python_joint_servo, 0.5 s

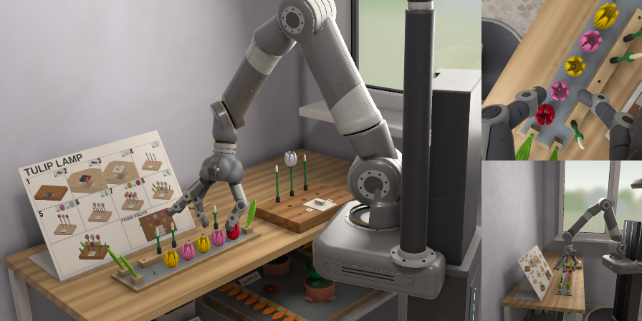R joints -8 18 -23 123 18 58 -63, 488 -3 881, 1 32 -95, 99 15 6, 44, tips 0 -35 176, 30 122 159, 0 33 178, -30 124 157. Torso joints 676. Base. Camera -343 1381 1608, 45 -83 -33, -89 -46 -6
arm.servo_j([-0.148, 0.322, -0.401, 2.144, 0.322, 1.010, -1.100])
arm.gripper.move(0.044)
arm.move_thumb(0.000, -0.035, 0.176)
arm.move_index(0.030, 0.122, 0.159)
arm.move_middle(0.000, 0.033, 0.178)
arm.move_ring(-0.030, 0.124, 0.157)
torso.move(0.676)
base.move(0.000, 0.000, 0.000)

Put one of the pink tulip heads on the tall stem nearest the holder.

arm.servo_j([-0.132, 0.354, -0.385, 2.157, 0.372, 0.967, -1.129])
arm.move_index(0.030, 0.126, 0.156)
